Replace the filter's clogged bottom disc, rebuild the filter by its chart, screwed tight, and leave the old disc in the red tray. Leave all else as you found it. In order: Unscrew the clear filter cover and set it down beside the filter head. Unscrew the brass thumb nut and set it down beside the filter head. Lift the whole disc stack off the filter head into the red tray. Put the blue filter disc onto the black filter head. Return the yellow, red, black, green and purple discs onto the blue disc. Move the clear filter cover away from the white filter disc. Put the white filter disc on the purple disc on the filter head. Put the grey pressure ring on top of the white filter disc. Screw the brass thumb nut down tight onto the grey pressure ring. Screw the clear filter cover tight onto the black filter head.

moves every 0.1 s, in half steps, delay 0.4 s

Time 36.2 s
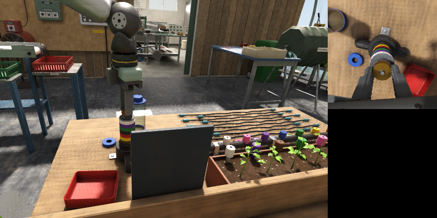C525 R476558373500600499560500420028e391471382

R502500507502390501500
R500500506501390502500
R500500506499390502500
R500500506499396502500
R498500506502432501500
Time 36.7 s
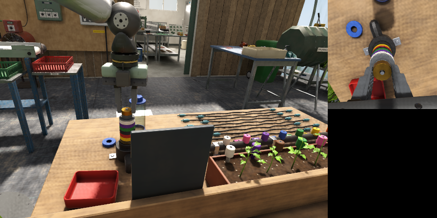C525 R477558373500600500599500511028e391472375

R498500506502474501500
hold
hold
R500500500500500500500
hold
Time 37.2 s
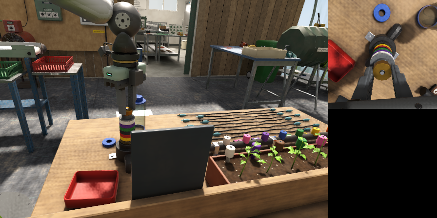C525 R477558373501600500551500586028e390474370

hold
hold
R500500500500502500510
hold
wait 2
R499500502500514500500
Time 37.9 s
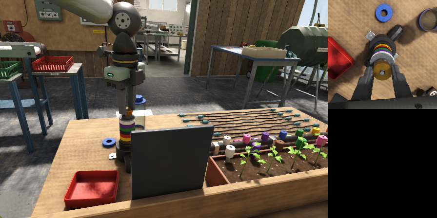C525 R477558373501600500550500587029e390474370

R499500504502556501500
R499500504502594501500
R499500502500610500500
R500498500500612500500
R500498500500612500500
